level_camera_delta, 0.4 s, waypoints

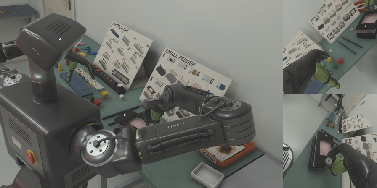R 73 654 888, 0 100 0, -46 0 89, 19, tips 15 30 124, 23 64 125, 6 64 125, -10 41 57, -22 41 51. L -248 596 1152, 0 100 0, -92 0 -39, 96, tips 15 9 124, 21 -103 125, 4 -102 125, -12 -103 122, -28 -102 104. Base. Camera 1563, 2 50 87, 100 -5 0

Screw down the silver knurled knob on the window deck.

R500501501500560500485t502519494i499491497m500490496r499502499l500500500 L500501500500500500499t500500500r500500500l500499500 B500500500
